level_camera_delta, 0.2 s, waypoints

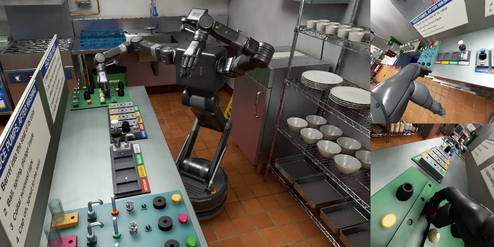R -515 763 1732, 1 100 0, 33 0 -94, 18, tips 15 31 124, 24 64 125, 6 64 125, -9 40 61, -21 40 55. L 27 430 1227, 0 100 0, 50 0 86, 96, tips 15 12 123, 21 -106 124, 4 -106 125, -13 -107 122, -28 -104 102. Base. Camera 1705, 1 50 87, 100 -2 0

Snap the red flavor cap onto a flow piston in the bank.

R508478477500499500485t502517495i499492497m500492497r500500497l500500498 L500500500 B500500500
